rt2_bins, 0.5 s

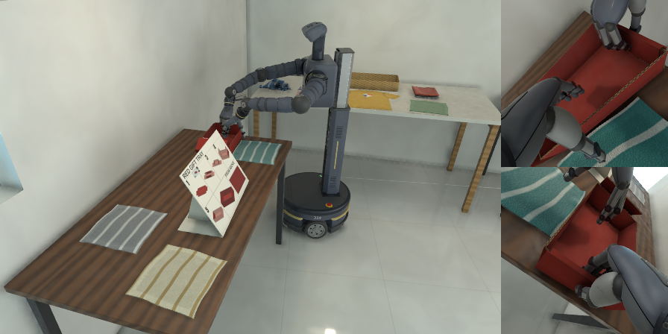R 583 168 825, 0 -2 -100, 19 98 -2, 4, tips 15 38 124, 21 57 125, 5 57 124, -12 58 121, -28 56 110. L 536 341 857, -9 4 -100, -94 34 10, 96, tips 15 12 123, 21 -104 124, 4 -106 125, -13 -106 122, -28 -104 103. Base. Camera 376 2167 1703, 4 -87 -50, -100 -3 -1

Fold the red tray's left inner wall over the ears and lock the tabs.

0 128 128 128 131 128 128 254 128 127 128 128 129 128 128 129 128 128 127 127 128 128 128 122 106 157 111 82 138 0 128 128 128 128 128 128 128 128 128 128 128 128 128 128 128 128 128 128
